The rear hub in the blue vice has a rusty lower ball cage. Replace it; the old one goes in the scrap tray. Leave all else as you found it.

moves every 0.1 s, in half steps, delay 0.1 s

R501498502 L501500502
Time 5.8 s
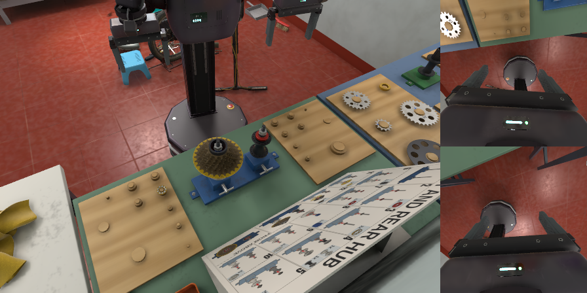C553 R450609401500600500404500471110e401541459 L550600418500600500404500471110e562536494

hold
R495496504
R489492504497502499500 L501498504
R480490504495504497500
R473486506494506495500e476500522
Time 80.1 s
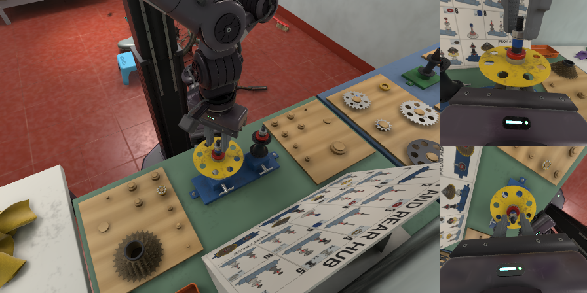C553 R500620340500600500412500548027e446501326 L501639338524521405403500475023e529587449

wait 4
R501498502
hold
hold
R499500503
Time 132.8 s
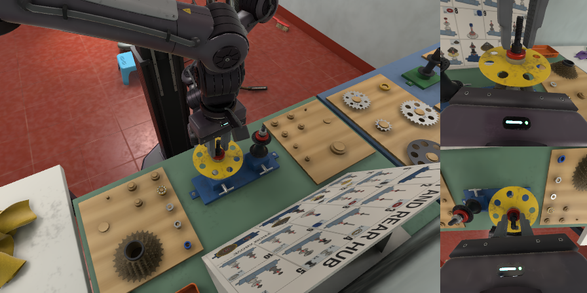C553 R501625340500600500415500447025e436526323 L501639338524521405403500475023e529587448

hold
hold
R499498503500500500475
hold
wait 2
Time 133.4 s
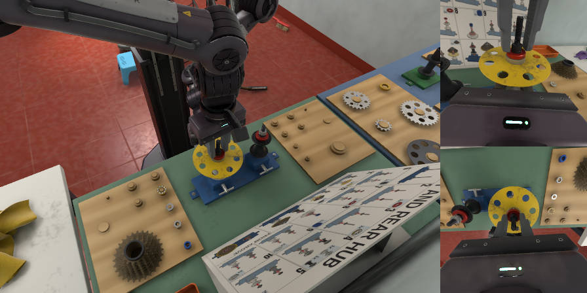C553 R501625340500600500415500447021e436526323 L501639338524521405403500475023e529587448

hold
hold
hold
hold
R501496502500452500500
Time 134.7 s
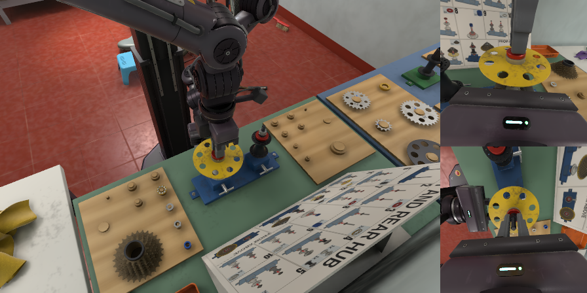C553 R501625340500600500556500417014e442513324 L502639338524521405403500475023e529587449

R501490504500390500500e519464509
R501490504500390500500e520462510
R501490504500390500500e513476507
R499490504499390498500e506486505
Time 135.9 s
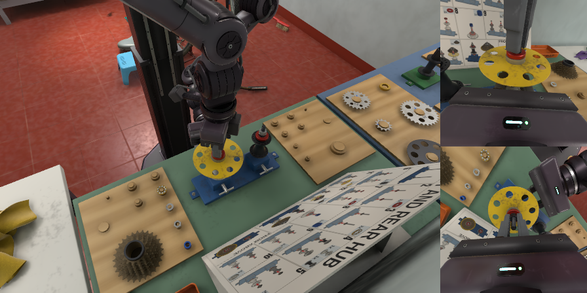C553 R501625340499600500503500600014e447506326 L502639338524521405403500475023e529587449

R499490503500398500500e500494500
R499492503500436500500e506486505
Re505498503
hold
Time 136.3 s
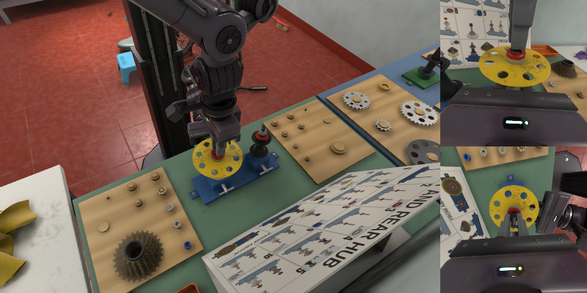C553 R501624340500600500455500589014e447504327 L501639338524521405403500475023e529587448

hold
hold
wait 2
R497500503
hold
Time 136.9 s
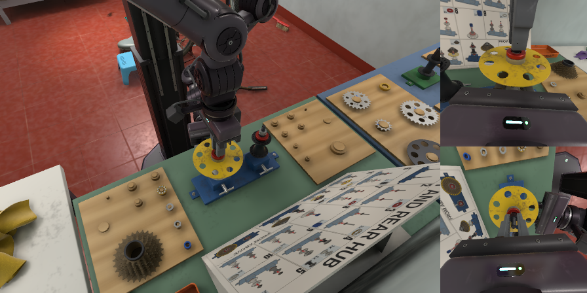C553 R501624340500600500456500590014e447505326 L501639338524521405403500475023e529587448

hold
hold
R499476503500508500500
R499452503500516500500
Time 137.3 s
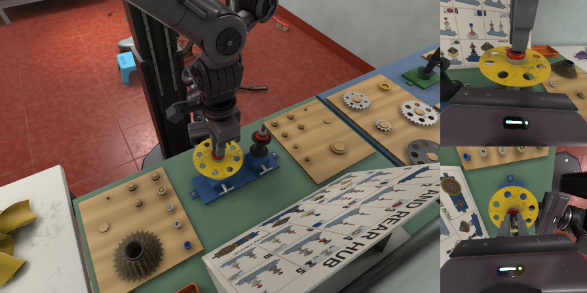C553 R501622340500600500458500591014e446504326 L502639338524521405403500475023e529587448

R497438503500522500500
R496436501500524500500
R485448500500524500500
R468464498500524500500
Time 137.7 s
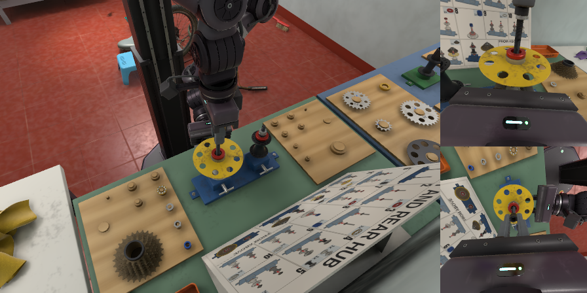C553 R499610340500600500474500597014e441497325 L502639338524521405403500475023e529587448

R443478491500528500500
R421490487500534500500e426488485
R412500486500536500500
R412504486500536500500
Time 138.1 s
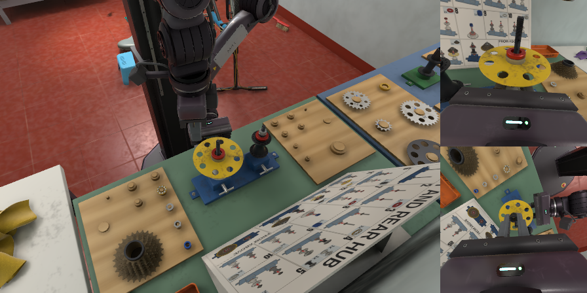C553 R484607337500600500498500600014e425495322 L501639338524521405403500475023e529587448

R414506485500534500500 L499488503
R419508488500534500500e406530496 L501474502
R421512489501536502500e401550500 L501460502
R423516489501536502500e402552508 L501448502
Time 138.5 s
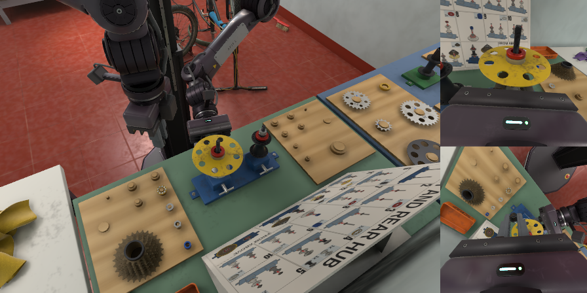C553 R466609334500600500525500597014e404501322 L501634338524521405403500475023e532586449

R427518487500534500500e413544517 L501438502
R429520489498534501500e425534521 L501434502
R432524492499536503500e434530523 L501432502
R437528493500536500500e437532526 L503432501
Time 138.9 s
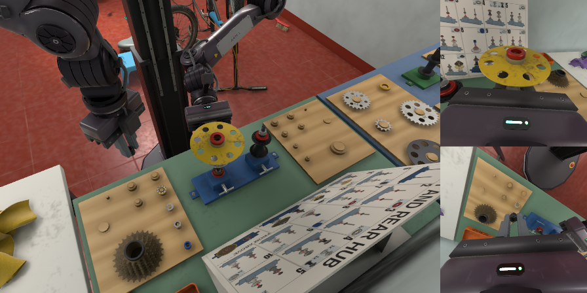C553 R450614331500600500550500586014e386509326 L501621338524521405403500475023e537585451

R443532491500536500500e444528528 L503434501
R445536492500536500500 L501434504
R450540493498534501500 L501440502
R455546495498534501500 L501452504
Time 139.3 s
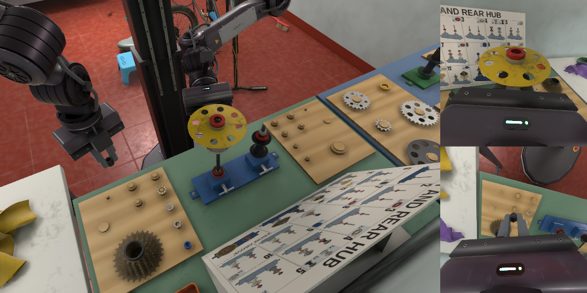C553 R437623329500600500572500570014e375515333 L501607338524521405403500475023e540584452

R461548496500534500500e474526519 L501472504
R463552495500536500500
R468560498500536500500
R474566498498536501500
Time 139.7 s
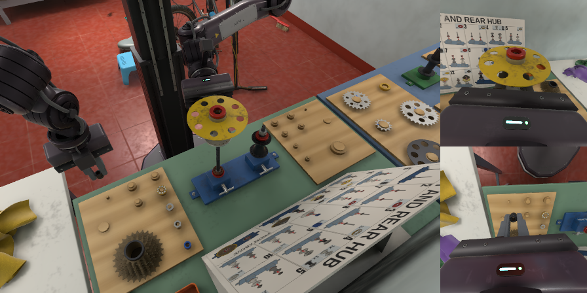C553 R429635327500600501588500548014e371520336 L501604338525521405403500475023e540584452

R483572499498534501500 L501498502
R487572500497534499500
R494562502499528498500
R499546503500520500500
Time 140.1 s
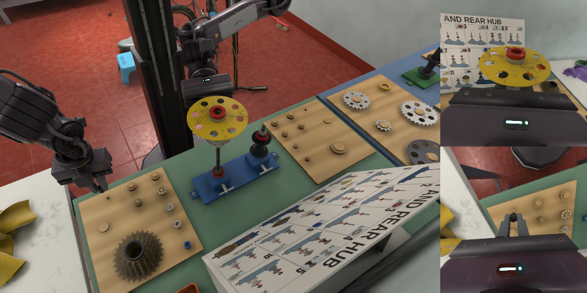C553 R426651327500600500597500524014e375526334 L501604338525521405403500475023e540584452

R501524502
hold
hold
hold
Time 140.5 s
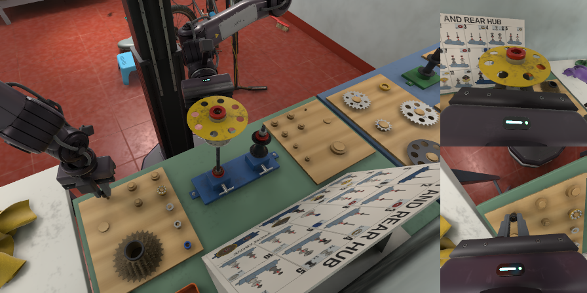C553 R426654327500600500598500520014e376528333 L501604338524521405403500475023e540584452

hold
hold
R503498501500502500500 L501498504
hold
hold
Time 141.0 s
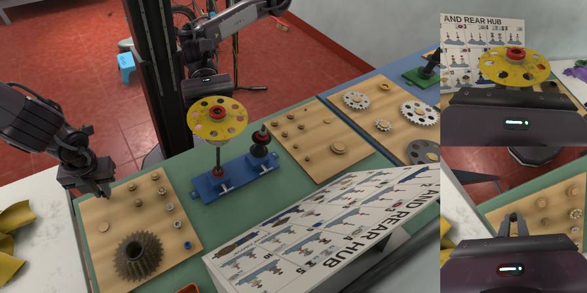C553 R426654327500600500598500520014e377528333 L501604338524521405403500475023e540584452

hold
R501502504
R501508504
R501512502
R503512501
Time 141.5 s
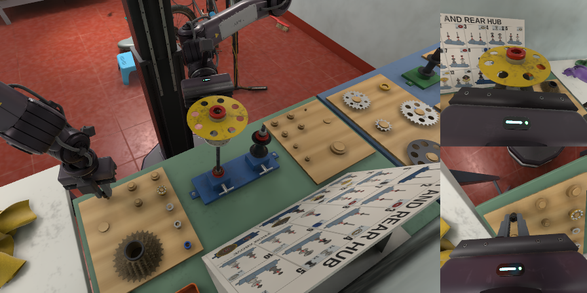C553 R426656327500600500598500520014e377529333 L501604338525521405403500475023e540584452

R503510503
R501510502e511504494
Re509500495
hold
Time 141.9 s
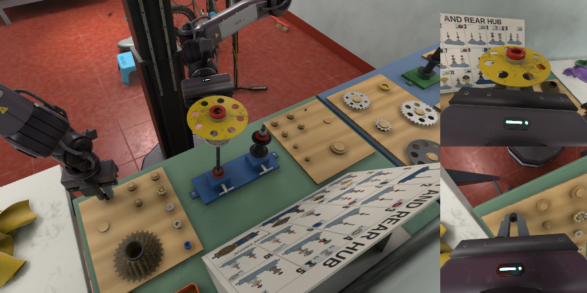C553 R426658327500600501598500520014e379530332 L501603338525521405403500475023e540584452

L501498502
hold
R501502502500500500515
R501502502500500500512
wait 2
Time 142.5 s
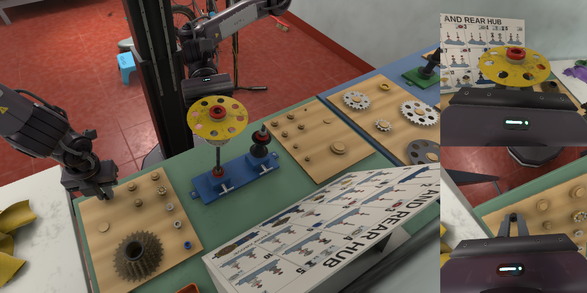C553 R426658327500600501598500520020e379530332 L501603338524521405403500475023e540584452

hold
hold
R499496504
hold
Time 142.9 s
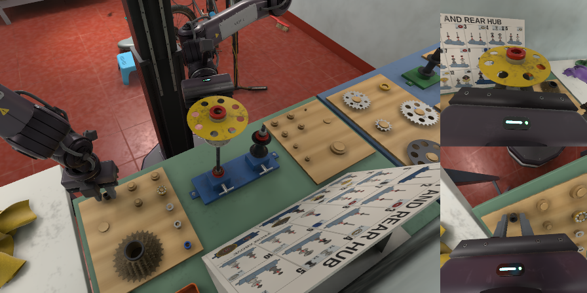C553 R426658327500600501598500520026e379530332 L501603338525521405403500475023e540584452

hold
hold
R501488502498500501508 L520498517
R501476502498500501515 L540498534
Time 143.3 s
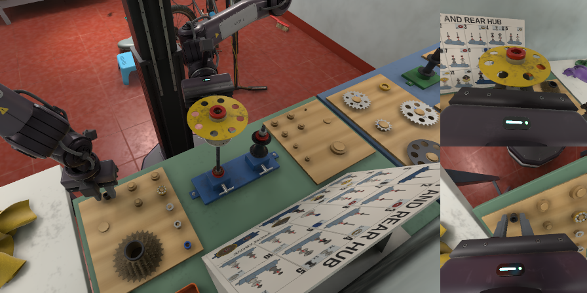C553 R426657327500600500598500520026e379530332 L503604339525521405403500475023e541583453

R501472504 L557498549e556474537
R503474503500504500500 L566498557e561466542
R501484502500530500500 L568498556e562458545
R500494500499560498500 L568498556e559452547
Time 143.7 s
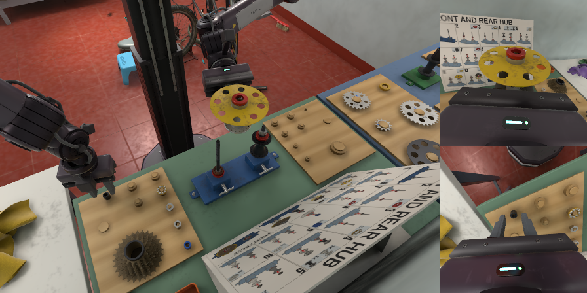C553 R427652327500600500599500510041e376528333 L516604350524521405403500475023e555576463

R499500503500574500500 L570498556e556446545
R501500502500574500500 L567498554
R501498502500574500500 L554498546
R499496503500572500500 L541498535
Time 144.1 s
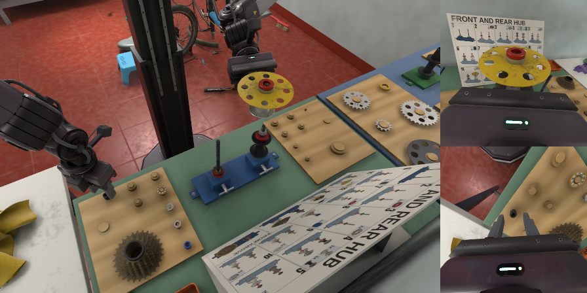C553 R427653327500600500590500455041e374529335 L530603361524521405403500475023e566564472

R501480504503554497500 L522498518
R506464505508534493500
R513458507510528491500 L499498503
R520460510510530491500 L499498503
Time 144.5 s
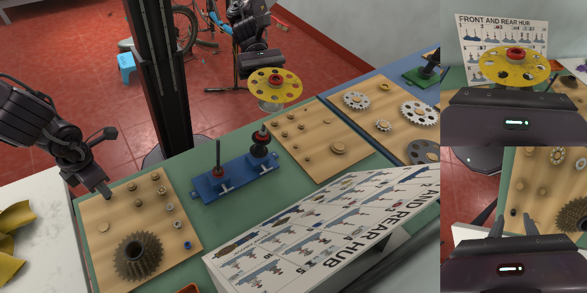C553 R428646327505600504570500429041e370527338 L533603363524521405403500475023e567561474

R528464514509532489500
R535470516509532489500
R541476517509530489500e499492498
R543480518508530487500
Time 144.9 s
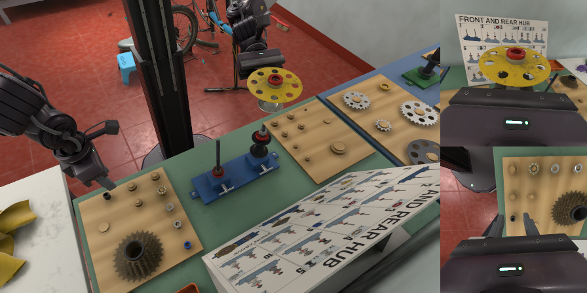C553 R435640330515598509551500414041e368525339 L533603363524521405403500475023e567561474

R548482519506532486500
R548486519506532486500
R552488519506532486500
R554490519504532486500
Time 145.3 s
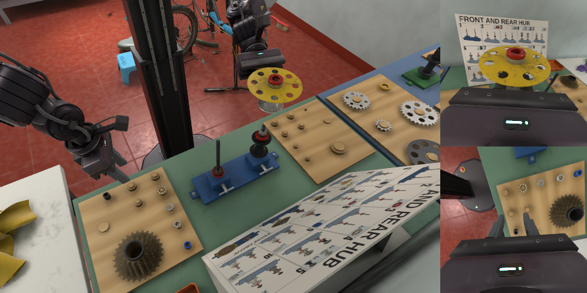C553 R446637334528596508528500404041e367526339 L533603363524521405403500475023e567561474

R557492520502532485500
R558494519502532485500
R559494521502530485500
R559494521502530485500
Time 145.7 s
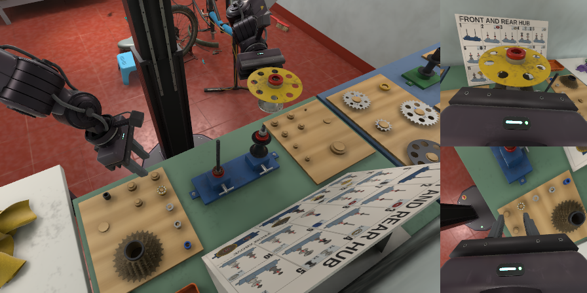C553 R459636338539592502504500400041e369529339 L533603363524521405403500475023e567561474

R559496521499532484500
R560496519497532484500e522522489
R558496517497532484500
R558496517497532484500
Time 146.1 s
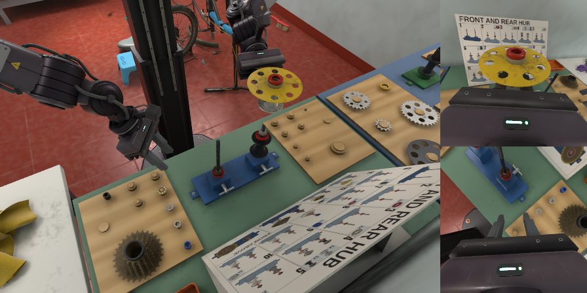C553 R472635341549587490480500402041e374534337 L533603363524521405403500475023e567561474

R556496518496532487500
R556494518494532487500
R555496516493532485500
R555500514491532486500e549550497
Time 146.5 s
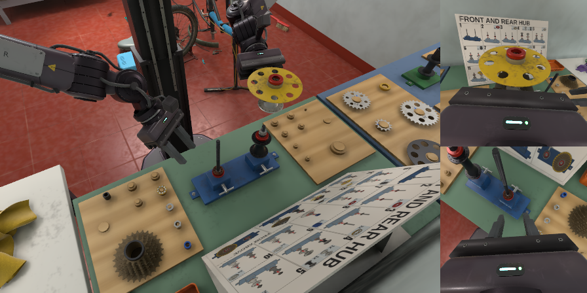C553 R485634345553581475456500410041e381544336 L533603363524521405403500475023e567561474

R550504507491530486500
R546508500492530488500
R536516493493528490500
R526518490491524490500
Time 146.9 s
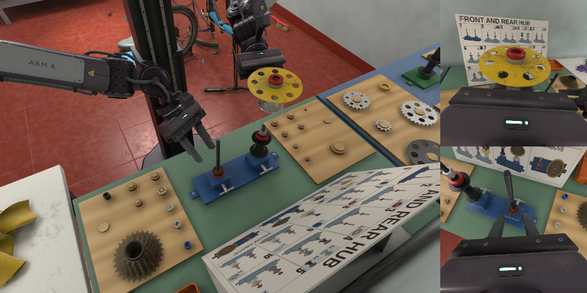C553 R495637345552574458437500422041e393555337 L533603363524521405403500475023e567561474

R513510494494514494500
R504502499
hold
hold
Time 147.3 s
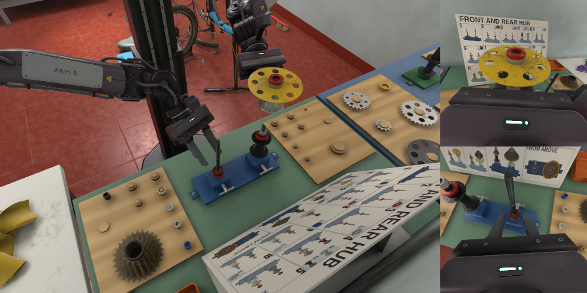C553 R497638344551572453432500426041e397558338 L533603363524521405403500475023e567561474

hold
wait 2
R496500501 L498498501
hold
L496498501
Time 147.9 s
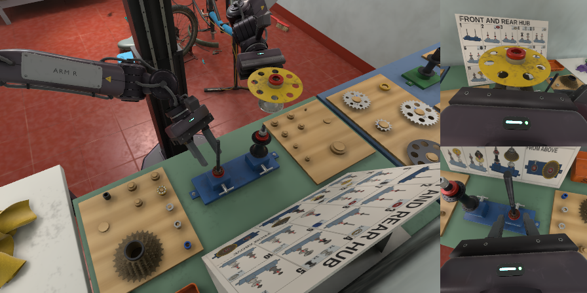C553 R497638344551572453432500426041e397558338 L533603363524521405403500475023e567561474

R498498501
hold
R503504497
R510514493
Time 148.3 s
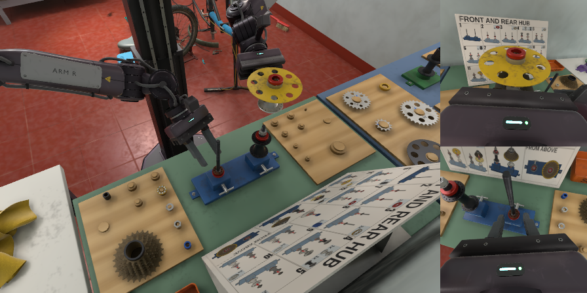C553 R497639343551572453432500426041e397558338 L533603363524521405403500475023e567561474

R515520489
R517520486
R515520487e516506499
R511518488
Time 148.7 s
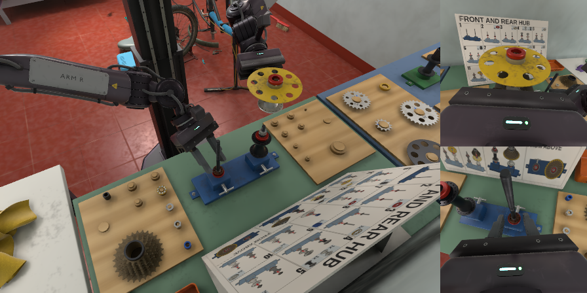C553 R501643340551572453432500426041e400560338 L533603363524521405403500475023e567561474

R508512491
hold
hold
R499498503
hold
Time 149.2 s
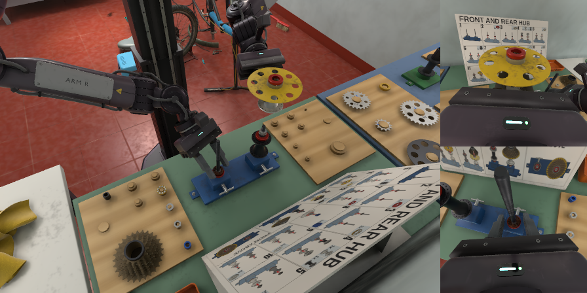C553 R502645339552572453433500426041e401561339 L533603363524521405403500475023e567561474

R498498501500500500460
hold
hold
R499500503
hold
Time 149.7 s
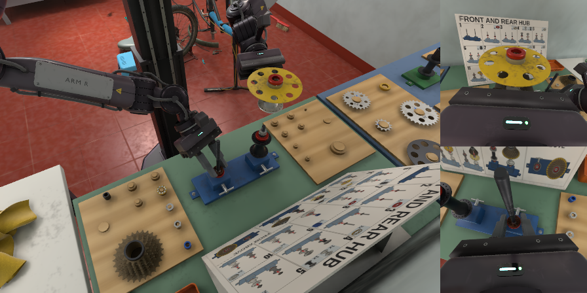C553 R502645339551572453432500426027e401561339 L533603363524521405403500475023e567561474

hold
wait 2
R499476503
R499452503
R498434501
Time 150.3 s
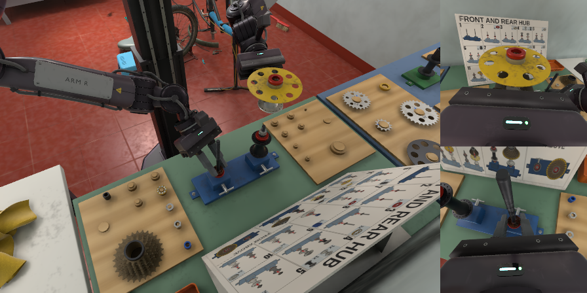C553 R502642339551572453433500426026e399559338 L533603363524521405403500475023e567561474

R498428501e479474488
R498426501e479474488
R500424500e477480493
R498426501e475486500
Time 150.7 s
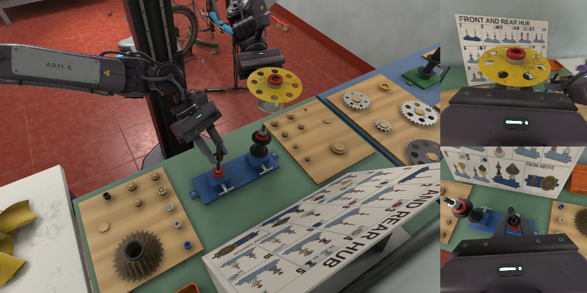C553 R502626339551572453433500426026e394554336 L533603363524521405403500475023e567562474

R498426501e476490503
R498436501e478498509
R492448494501502502500e477504514
R474464470501506502500
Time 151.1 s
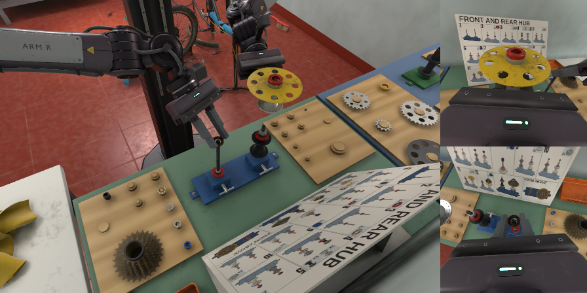C553 R502611338551572453432500426026e389553337 L533603363524521405403500475023e567561474

R454480447503510501500
R439494431505514503500
R431502421504516505500
R432506417504516505500e463470508
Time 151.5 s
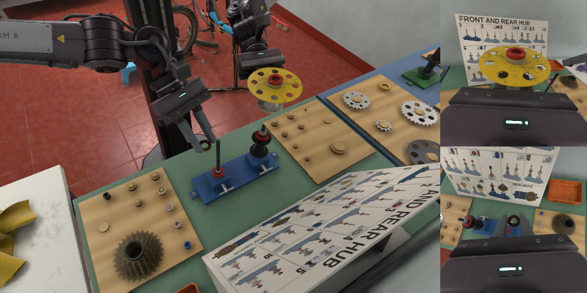C553 R491608326546574451426500432026e378550342 L533603363524521405403500475023e567561474

R438508415506516505500e470468499
R443512411505518503500
R449516411505518503500
R459518408504516505500
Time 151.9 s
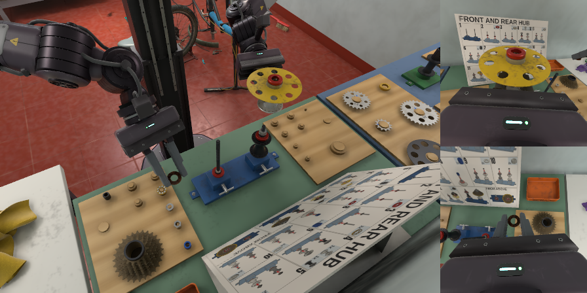C553 R478610306537577448418500442026e373544342 L533603363524521405403500475023e567562474

R466522404504516505500
R478528404505518503500
R489534405505518503500
R502538407505516503500
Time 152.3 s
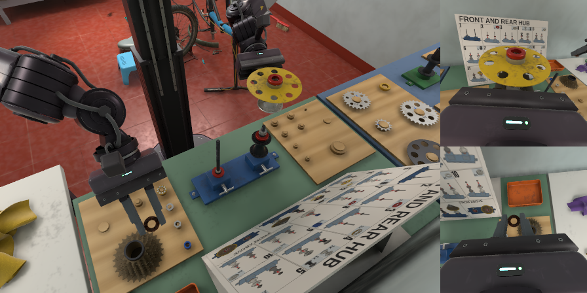C553 R471616285528580447412500453026e378547340 L533603363524521405403500475023e567561474

R514540410505516503500e567524475
R519544414503516503500
R522548416503514501500
R520560429503512501500
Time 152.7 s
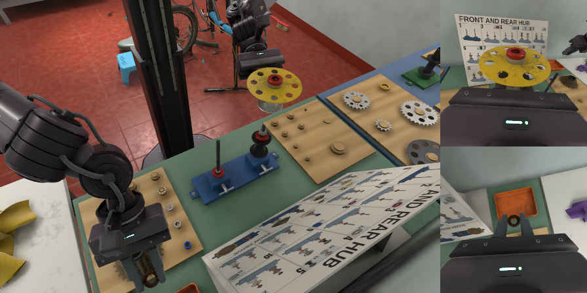C553 R474627264520583448407500464026e394552335 L533603363525521405403500475023e567561474

R514570445503510501500
R509564470
R503548491
R500524500498500501500
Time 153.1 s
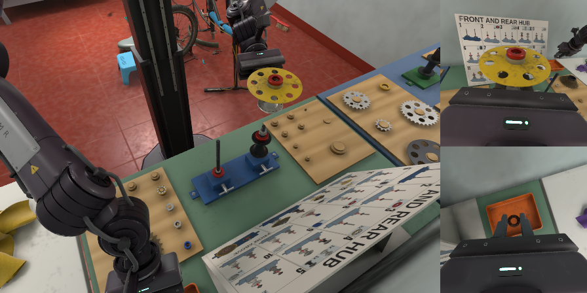C553 R477641254517584449405500470026e407557334 L533603363524521405403500475023e567561474

hold
hold
hold
R499518503
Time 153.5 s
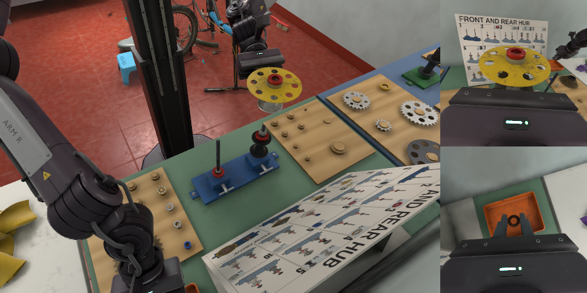C553 R477643254516584448405500470026e408557334 L533603363524521405403500475023e567561474

R499538503
R499550504
R499550504
R499546504
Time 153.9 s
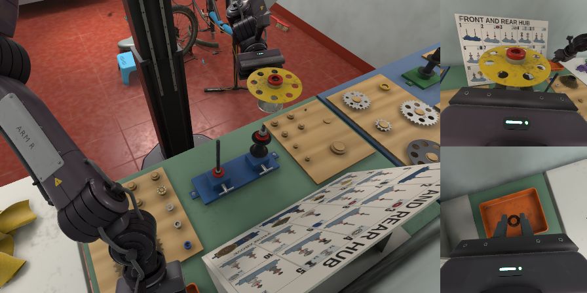C553 R477652254516584448405500470026e414560336 L533603363524521405403500475023e567561474

R499538504
R499528504
R499516503
hold
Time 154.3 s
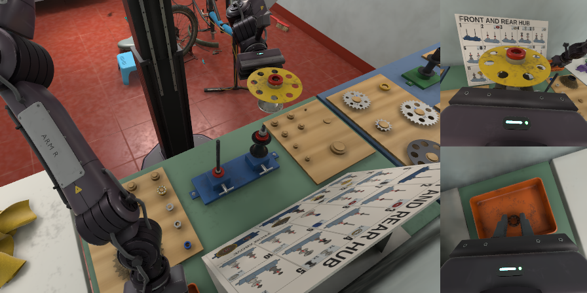C553 R477660254516584448405500470026e420562338 L533603363524521405403500475023e567561474

R501498502
R499498503
hold
R499498503500500500515
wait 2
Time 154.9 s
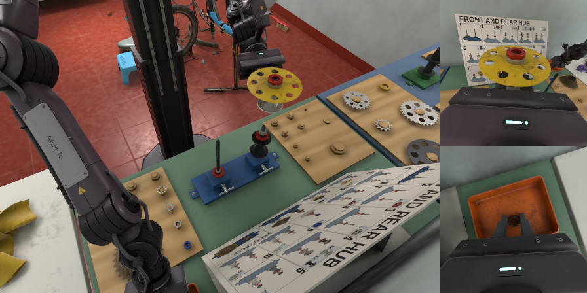C553 R477660254516584448405500470026e420562338 L533603363524521405403500475023e567561474

hold
hold
hold
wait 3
R499476503499498498500e482490489
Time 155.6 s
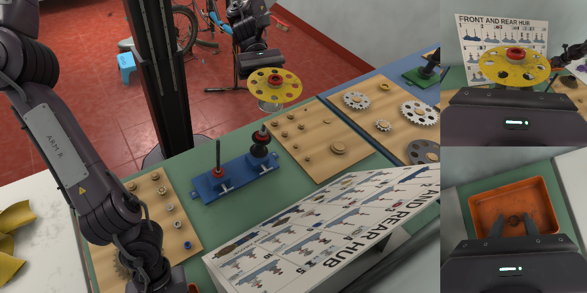C553 R477660254516584448405500470041e420562338 L533603363524521405403500475023e567561474

R499452503497494499500
R497426509496490499500
R495412523496486499500
R490414541495484497500
